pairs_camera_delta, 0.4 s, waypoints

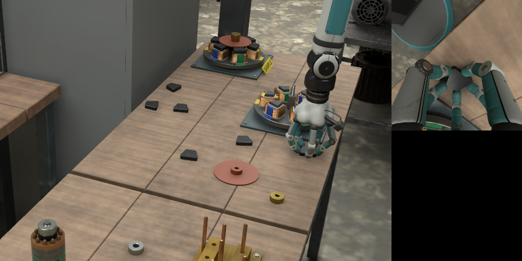R 305 49 1710, -7 88 47, -91 -24 33, 38, tips 0 -28 145, 26 -8 145, 15 23 145, -15 21 144, -24 -8 144. Base. Camera 1707, 6 -88 -47

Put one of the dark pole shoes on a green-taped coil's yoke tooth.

position x=+2 y=-45 z=-14 grip=-15 thumb thumb_x=+0 thumb_y=+9 thumb_z=-4 index index_x=-13 index_y=+4 index_z=-6 middle middle_x=-7 middle_y=-12 middle_z=-6 ring ring_x=+7 ring_y=-9 ring_z=-5 little little_x=+12 little_y=+4 little_z=-6 | base forward=+0 left=+0 turn_left=+0.0
